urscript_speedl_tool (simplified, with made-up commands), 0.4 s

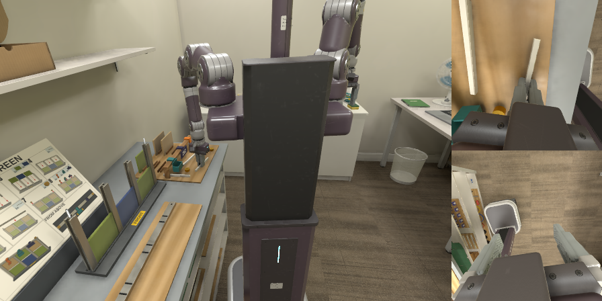R 502 350 1077, 0 100 0, 100 0 0, 94. L -165 661 1114, 0 100 1, 92 0 -40, 8. Base. Camera 683, -2 47 88, 100 5 0

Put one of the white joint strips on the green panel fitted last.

right: speedl(in_tool([0.000, 0.000, 0.000, 0.00, 0.00, 0.00]), a=5)
right: rq_move(0)
left: speedl(in_tool([0.000, -0.001, -0.007, 0.00, 0.00, 0.00]), a=5)
left: rq_move(236)
set_base([0.000, 0.000, 0.000])
